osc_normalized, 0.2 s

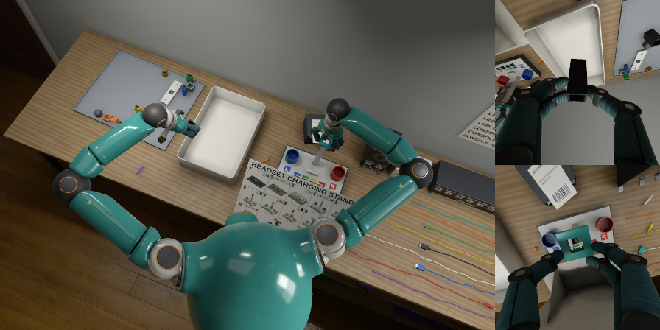R 435 -348 246, 1 -7 -100, -66 -75 4, 36, tips 0 -29 146, 12 28 147, -12 20 146. L 520 139 312, 32 -38 -87, 76 65 0, 23, tips 0 20 145, 12 -20 146, -12 -20 146. Base. Camera -176 96 1492, 40 -11 -91, -14 -99 6

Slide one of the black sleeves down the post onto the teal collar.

[0.000, -0.010, -0.070, 0.069, 0.000, 0.001, 0.66, 0.000, 0.000, 0.000, 0.000, 0.000, 0.000, 0.000, 0.000, 0.000, 0.000, 0.000, 0.000, 0.000, 0.000, 0.000, 0.87, 0.000, 0.000, 0.000, 0.000, 0.000, 0.000, 0.000, 0.000, 0.000, 0.000, 0.000, 0.000]
